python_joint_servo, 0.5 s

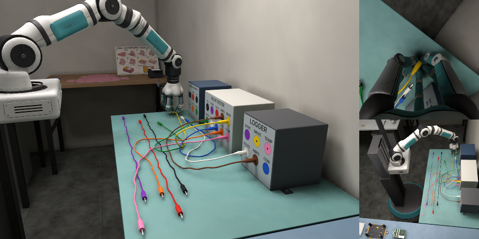R joints -25 58 70 7 49 45, 667 307 18, 1 11 -99, 91 -42 -3, 21, tips 0 -17 147, 17 -5 147, 10 14 147, -12 17 147, -22 -8 147. Torso joints 666. Base. Camera 217 -1003 393, 33 90 -29, 94 -35 -1
arm.servo_j([-0.433, 1.011, 1.221, 0.121, 0.853, 0.792])
arm.gripper.move(0.021)
arm.move_thumb(0.000, -0.017, 0.147)
arm.move_index(0.017, -0.005, 0.147)
arm.move_middle(0.010, 0.014, 0.147)
arm.move_ring(-0.012, 0.017, 0.147)
arm.move_little(-0.022, -0.008, 0.147)
torso.move(0.666)
base.move(0.000, 0.000, 0.000)

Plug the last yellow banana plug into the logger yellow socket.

arm.servo_j([-0.435, 1.005, 1.221, 0.117, 0.862, 0.797])
arm.gripper.move(0.013)
arm.move_thumb(0.000, -0.016, 0.146)
arm.move_index(0.012, -0.004, 0.145)
arm.move_middle(0.009, 0.012, 0.145)
arm.move_ring(-0.008, 0.010, 0.145)
arm.move_little(-0.014, -0.004, 0.145)
